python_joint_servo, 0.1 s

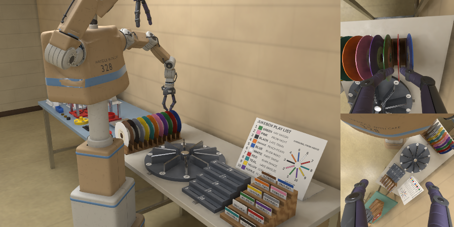R joints 159 -19 -123 50 61 107 -153, 236 57 790, 14 0 -99, 0 100 0, 126, tips 0 -74 146, 0 74 147. L joints 37 87 -88 69 -41 15 -48, 150 664 205, -3 -4 -100, 59 81 -5, 12, tips 0 14 146, 0 -15 146. Torso joints 736. Base. Camera 820 -1406 880, -29 91 -31, 95 30 -1
right.servo_j([2.781, -0.327, -2.145, 0.877, 1.058, 1.861, -2.664])
right.gripper.move(0.126)
right.move_thumb(0.000, -0.074, 0.146)
right.move_index(0.000, 0.074, 0.147)
left.servo_j([0.638, 1.510, -1.542, 1.211, -0.723, 0.268, -0.829])
left.gripper.move(0.012)
left.move_thumb(0.000, 0.014, 0.146)
left.move_index(0.000, -0.015, 0.146)
torso.move(0.736)
base.move(0.000, 0.000, 0.000)

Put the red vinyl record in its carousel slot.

left.servo_j([0.611, 1.449, -1.556, 1.139, -0.688, 0.277, -0.828])
left.gripper.move(0.004)
left.move_thumb(0.000, 0.009, 0.146)
left.move_index(0.000, -0.011, 0.146)
